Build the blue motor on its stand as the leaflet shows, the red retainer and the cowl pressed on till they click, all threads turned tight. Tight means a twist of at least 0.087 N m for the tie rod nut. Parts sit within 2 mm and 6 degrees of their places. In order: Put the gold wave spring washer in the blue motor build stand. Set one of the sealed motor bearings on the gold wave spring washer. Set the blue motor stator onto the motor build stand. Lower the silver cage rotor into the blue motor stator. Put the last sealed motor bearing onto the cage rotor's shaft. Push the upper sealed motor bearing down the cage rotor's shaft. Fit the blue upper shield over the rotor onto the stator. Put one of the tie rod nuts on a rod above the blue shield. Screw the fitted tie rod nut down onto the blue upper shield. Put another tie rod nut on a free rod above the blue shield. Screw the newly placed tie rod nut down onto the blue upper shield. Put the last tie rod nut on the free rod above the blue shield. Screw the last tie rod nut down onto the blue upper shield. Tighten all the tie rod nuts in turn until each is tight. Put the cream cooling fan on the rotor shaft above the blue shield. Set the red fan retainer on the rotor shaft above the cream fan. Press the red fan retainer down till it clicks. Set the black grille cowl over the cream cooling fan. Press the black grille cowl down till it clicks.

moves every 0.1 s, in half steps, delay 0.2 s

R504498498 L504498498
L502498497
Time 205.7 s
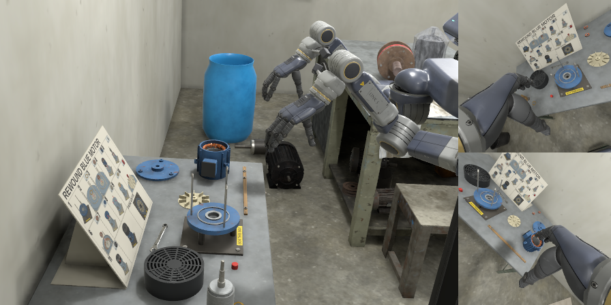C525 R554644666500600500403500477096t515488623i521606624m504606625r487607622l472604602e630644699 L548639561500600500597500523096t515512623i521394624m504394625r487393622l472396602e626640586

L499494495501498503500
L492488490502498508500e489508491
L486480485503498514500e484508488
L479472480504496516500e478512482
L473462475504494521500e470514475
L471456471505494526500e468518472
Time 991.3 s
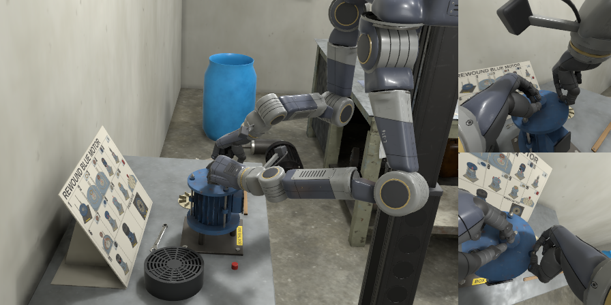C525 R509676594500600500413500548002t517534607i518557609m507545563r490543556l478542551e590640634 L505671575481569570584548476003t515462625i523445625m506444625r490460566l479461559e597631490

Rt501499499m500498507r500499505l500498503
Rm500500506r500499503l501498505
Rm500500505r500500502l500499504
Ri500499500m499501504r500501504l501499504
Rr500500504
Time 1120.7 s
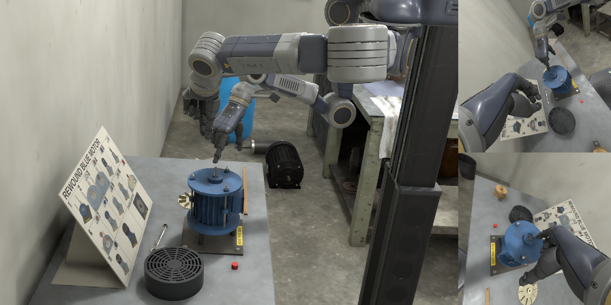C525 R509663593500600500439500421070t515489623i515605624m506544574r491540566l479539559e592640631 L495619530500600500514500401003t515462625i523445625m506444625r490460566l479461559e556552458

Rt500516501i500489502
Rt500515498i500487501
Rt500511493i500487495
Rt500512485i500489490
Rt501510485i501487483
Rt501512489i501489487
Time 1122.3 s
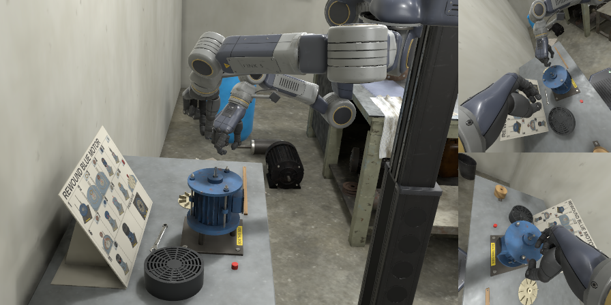C525 R509663593500600500439500421015t517525607i517565608m506544574r490540566l479539559e592640631 L495619530500600500514500401003t515462625i523445625m506444625r490460566l479461559e556552458

Rt500507498i501493497m500500499r500501499
Rt500499500i500500499m499500500r500501500
Rt500499500i500501500m500500501
Rt500499501r500500501
hold
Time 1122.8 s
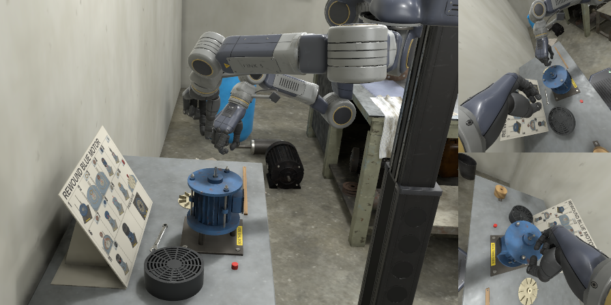C525 R509663593500600500439500421005t517531606i518560606m506544573r490540565l479539559e592640631 L495619530500600500514500401003t515462625i523445625m506444625r490460566l479461559e556552458

hold
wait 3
R502502501
R502508501
R501512503
R501514503
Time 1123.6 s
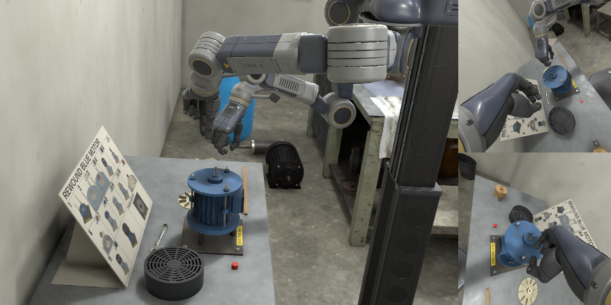C525 R509663593500600500439500421008t517530607i518563607m507544574r490540566l479539559e592640631 L495619530500600500514500401003t515462625i523445625m506444625r490460566l479461559e556552458

R501514503
R503514502
R503514502
R502514501
R501514503500498500500
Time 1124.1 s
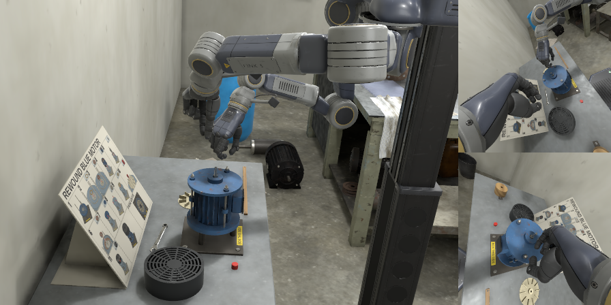C525 R509666593500600500439500421008t517530607i518563607m507544574r490540566l479539559e594640630 L495619530500600500514500401003t515462625i523445625m506444625r490460566l479461559e556552458

R501514503
R501514503500500500500
R502514501
R502514501
R502514501
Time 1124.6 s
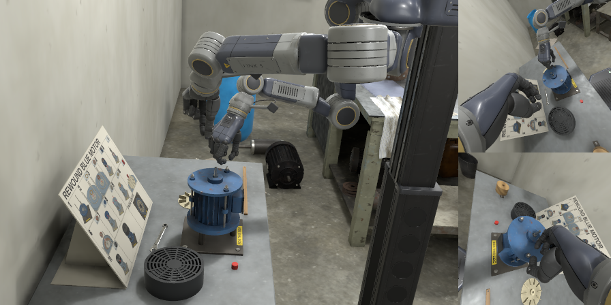C525 R509670593500600500440500420008t517530607i518563607m507544574r490540566l479539559e595640629 L495619530500600500514500401003t515462625i523445625m506444625r490460566l479461559e556552458

R502514501
hold
hold
R503506502
R505514503
